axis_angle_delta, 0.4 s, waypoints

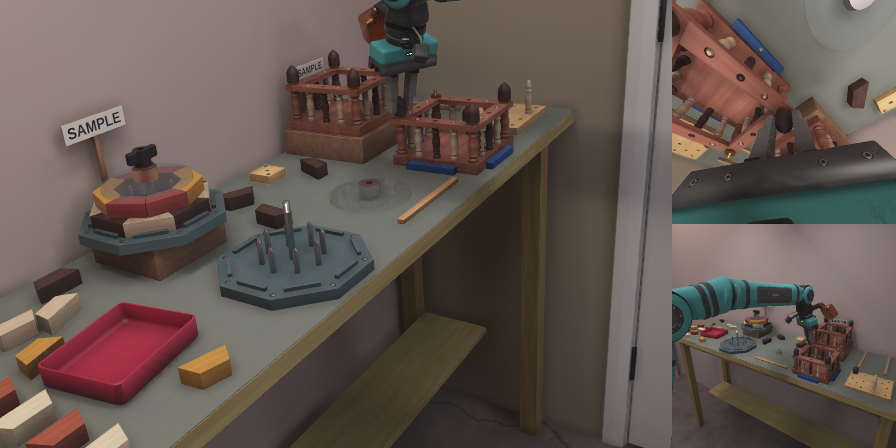R 822 74 972, 23 -6 -97, 23 97 0, 23. Camera -127 950 1324, 73 -55 -41, -63 -77 -9

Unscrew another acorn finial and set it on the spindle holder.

position: 0.0 -0.2 0.1; rotation: 0.01 0.00 1.00 50.1; gripper: 0.0
